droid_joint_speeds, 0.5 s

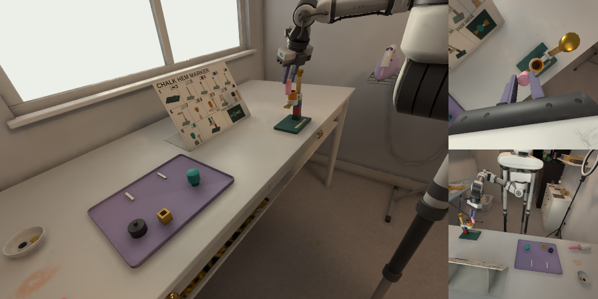R joints 112 107 -84 114 -89 74 46, 563 -405 224, 26 -27 -93, -65 -76 4, 24. Torso joints 626. Base. Camera 368 419 436, 46 -72 -52, -87 -47 -11

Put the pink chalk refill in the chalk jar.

[0.02, -0.05, -0.05, -0.19, -0.01, -0.03, -0.22, 0.81, 0.000, 0.000, 0.000, 0.000]
